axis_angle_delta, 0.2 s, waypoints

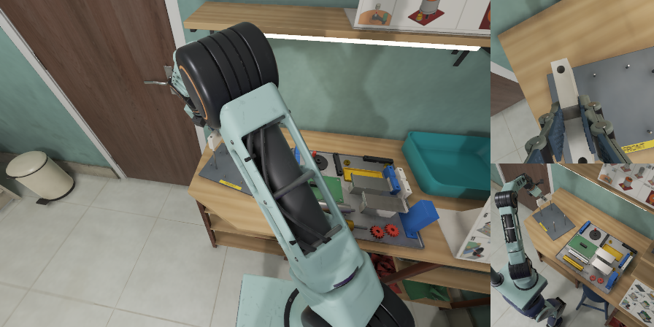R 589 340 202, 41 -12 -91, -27 -96 0, 20. Base. Camera -4 146 737, 63 9 -77, 14 -99 0

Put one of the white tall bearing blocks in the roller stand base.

position: 0.1 0.0 -0.6; rotation: 0.81 0.38 -0.46 0.8; gripper: 0.9
base: 0.0 0.0 0.0
